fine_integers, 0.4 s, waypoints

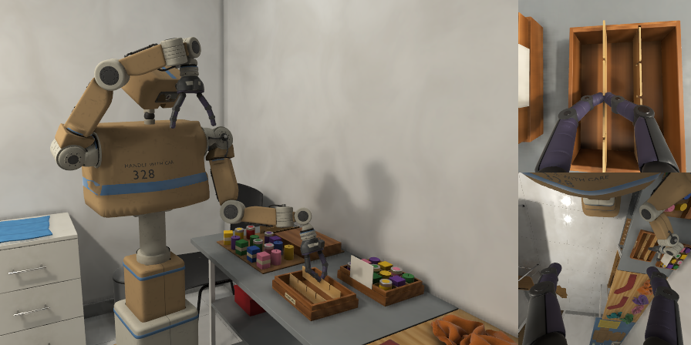R 238 57 649, 14 0 -99, 0 100 0, 126, tips 0 -74 146, 0 74 147. L 440 463 72, 42 1 -91, -13 -99 -7, 0, tips 0 6 145, 0 -7 146. Base. Camera 1473 -618 781, -78 59 -21, 61 80 1
23842,5738,64877,-5,30040,19,12610,0,-7438,14612,0,7362,14674,43955,46271,7195,-30197,2243,-6648,0,0,557,14464,0,-651,14607,0,0,0

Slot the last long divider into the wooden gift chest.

23825,5725,64885,-4,30040,19,12610,0,-7436,14613,0,7360,14675,43952,46215,5119,-30189,2235,-6654,0,0,-2064,12677,0,3539,11308,-6,6,-3
